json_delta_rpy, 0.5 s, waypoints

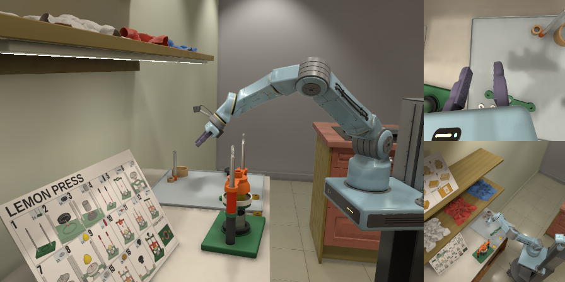R 704 -71 214, 69 1 -73, 0 -100 -1, 36. Base. Camera 733 1178 495, -6 -97 -22, -100 6 1

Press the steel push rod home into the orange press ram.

{"arm": {"position": {"x": 53.1, "y": -160.0, "z": -100.4}, "rotation": {"roll": -0.1, "pitch": -1.5, "yaw": -0.5}}}
